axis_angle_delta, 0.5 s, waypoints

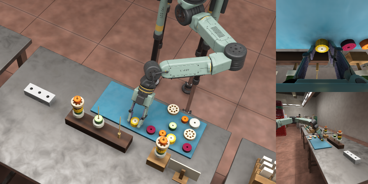R 776 -139 41, 49 -13 -86, 26 97 0, 40. Base. Camera 1695 -49 1457, -60 -6 -80, -20 98 8

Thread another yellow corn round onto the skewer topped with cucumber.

position: 0.4 -1.3 4.4; rotation: -0.13 0.04 -0.99 0.5; gripper: 3.6
base: 0.0 0.0 0.0
